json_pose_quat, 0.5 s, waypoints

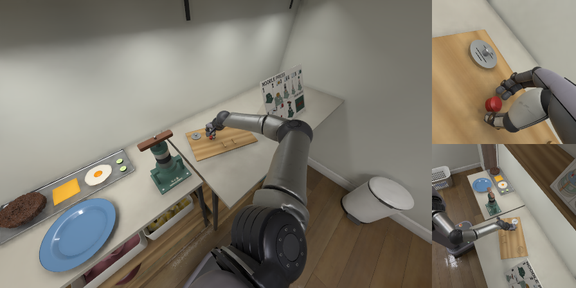R 504 -479 28, 0 0 -100, 96 -28 0, 31, tips 13 18 105, 20 61 105, 5 61 105, -8 34 56. Base. Head -49 47. Camera 103 -63 586, 45 -51 -73, -75 -66 0
{"arm": {"position": [0.504, -0.479, 0.028], "rotation": [0.001, -0.801, -0.598, 0.000], "gripper": 0.031, "thumb": [0.013, 0.018, 0.105], "index": [0.020, 0.061, 0.105], "middle": [0.005, 0.061, 0.105], "ring": [-0.008, 0.034, 0.056]}, "base": [0.000, 0.000, 0.000], "head": [-0.851, 0.821]}

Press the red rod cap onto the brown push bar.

{"arm": {"position": [0.504, -0.479, 0.023], "rotation": [0.000, -0.799, -0.601, 0.000], "gripper": 0.002, "thumb": [0.013, 0.027, 0.105], "index": [0.020, 0.051, 0.105], "middle": [0.005, 0.051, 0.105], "ring": [-0.008, 0.034, 0.055]}}
